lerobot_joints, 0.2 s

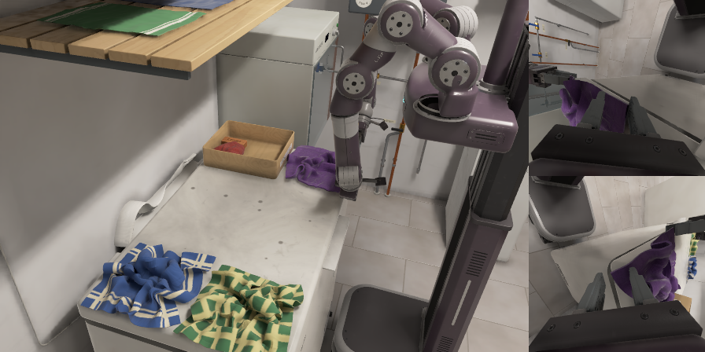R joints 38 79 38 68 57 43 -96, 292 -208 -5, 0 72 -70, 0 70 72, 44. L joints 3 56 83 51 97 45 -105, 252 42 12, -1 -71 -71, 0 71 -71, 42. Torso joints 924. Base. Camera 138 1237 812, 28 -79 -54, -94 -34 2
{"right_j1.pos": 37.6, "right_j2.pos": 78.9, "right_j3.pos": 38.1, "right_j4.pos": 68.1, "right_j5.pos": 56.7, "right_j6.pos": 42.7, "right_j7.pos": -95.8, "right_grip.pos": 47, "left_j1.pos": 3.3, "left_j2.pos": 55.9, "left_j3.pos": 83.4, "left_j4.pos": 51.3, "left_j5.pos": 96.8, "left_j6.pos": 45.2, "left_j7.pos": -104.8, "left_grip.pos": 45, "t1.pos": 923.6, "forward.pos": 0.0, "left.pos": 0.0, "turn_left.pos": 0.0}

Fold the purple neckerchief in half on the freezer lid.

{"right_j1.pos": 36.7, "right_j2.pos": 77.6, "right_j3.pos": 39.0, "right_j4.pos": 69.0, "right_j5.pos": 58.0, "right_j6.pos": 41.9, "right_j7.pos": -96.4, "right_grip.pos": 34, "left_j1.pos": 3.6, "left_j2.pos": 56.2, "left_j3.pos": 83.2, "left_j4.pos": 51.2, "left_j5.pos": 96.5, "left_j6.pos": 45.1, "left_j7.pos": -104.7, "left_grip.pos": 33, "t1.pos": 923.4, "forward.pos": 0.0, "left.pos": -0.1, "turn_left.pos": 0.0}
